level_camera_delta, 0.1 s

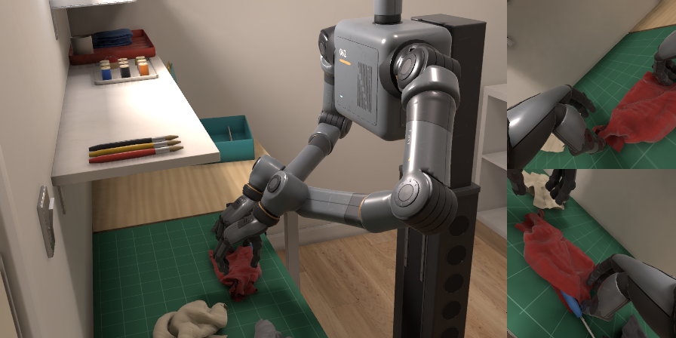R -88 779 1365, -1 100 0, -92 -1 -39, 28, tips 17 25 123, 26 69 124, 6 69 124, -15 70 121. L -74 714 1166, -5 100 1, 100 5 5, 49, tips 17 -14 124, 26 -79 125, 6 -80 125, -16 -80 121. Base. Camera 1581, -2 38 93, 100 6 0

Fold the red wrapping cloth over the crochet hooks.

R499501500500500500501t500500500i500500500m500500500r500500500 L500500500500500500501t500500500i500500500m500500500r500500500 B500500500
